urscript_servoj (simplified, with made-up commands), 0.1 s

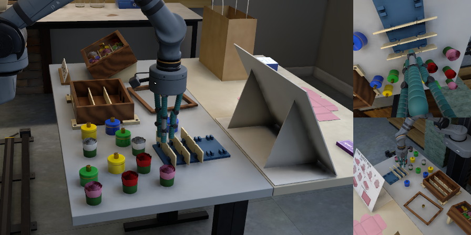R joints 56 -53 46 97 -11 44 -48, 546 -150 870, 0 0 -100, 55 -83 -1, 23. Torso joints 774. Base. Camera 231 -1197 1435, 28 86 -42, 96 -29 5
servoj([0.9837, -0.9323, 0.7943, 1.6865, -0.1943, 0.7725, -0.8446])
rq_move(210)
set_torso([0.774])
set_base([0.000, 0.000, 0.0000])

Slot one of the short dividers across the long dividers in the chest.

servoj([0.9847, -0.9373, 0.7970, 1.6911, -0.1940, 0.7616, -0.8352])
set_base([0.000, 0.000, -0.0001])
